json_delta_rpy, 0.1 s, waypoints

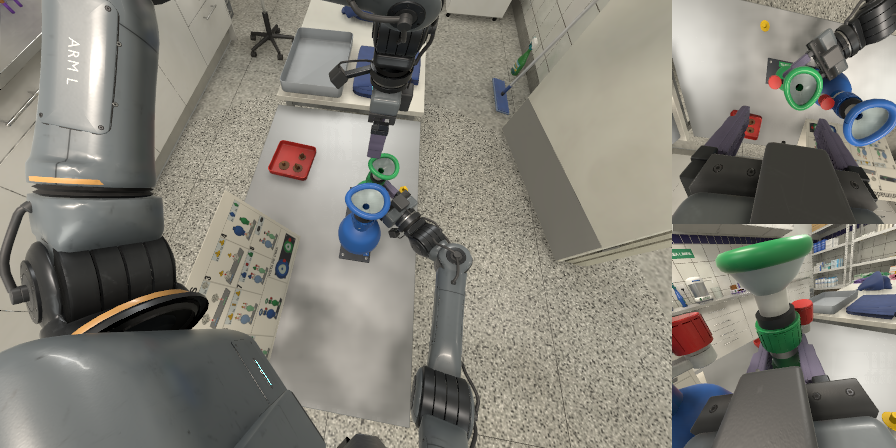R 515 249 927, 5 100 1, 100 -5 0, 38. L 516 276 1100, 0 0 -100, -77 -63 0, 94. Base. Head 49 67. Camera 198 44 1508, 25 29 -92, 76 -65 0

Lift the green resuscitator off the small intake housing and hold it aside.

{"right": {"position": {"x": 0.9, "y": 16.4, "z": 4.2}, "rotation": {"roll": -5.7, "pitch": 0.3, "yaw": 0.0}, "grip": 0.00}, "left": {"position": {"x": 0.0, "y": 0.3, "z": -0.3}, "rotation": {"roll": 0.0, "pitch": -0.2, "yaw": 0.0}}, "head": {"pan": -0.1, "tilt": 0.0}}
